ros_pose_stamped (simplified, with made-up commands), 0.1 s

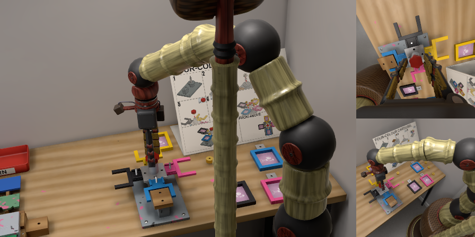R 449 325 133, 0 -1 -100, 99 -10 0, 50. Camera -799 341 1059, 84 -7 -54, -11 -99 -5
pose: {position: {x: 0.4494, y: 0.3251, z: 0.1327}, orientation: {x: 0.743, y: 0.669, z: -0.002, w: 0.002}}
gripper: {position: 0.0496}

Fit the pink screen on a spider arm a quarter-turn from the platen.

pose: {position: {x: 0.4497, y: 0.3253, z: 0.1327}, orientation: {x: 0.744, y: 0.668, z: -0.002, w: 0.002}}
gripper: {position: 0.0513}
